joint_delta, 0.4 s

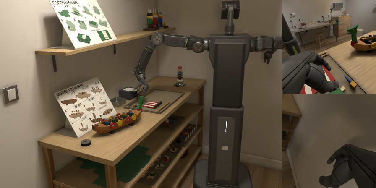R joints 70 97 -74 134 72 -52 28, 403 -328 1094, 0 0 -100, 96 26 0, 21, tips 13 16 105, 13 62 105, 5 37 62, -8 34 55, -18 33 50. L joints 17 106 -103 80 125 -65 -155, -88 628 950, -52 25 -82, 45 89 -1, 19, tips 13 -18 105, 13 -61 105, 5 -37 62, -8 -33 55, -18 -33 50. Torso joints 824. Base. Camera -2013 126 1574, 92 24 -30, 24 -97 -4

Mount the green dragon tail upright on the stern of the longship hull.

R500500500500499500500500t500500500i500500500m500500500r500500500l500500500 L499373447362568523459501t500500500m500500500r500499499l500500500 B500500500
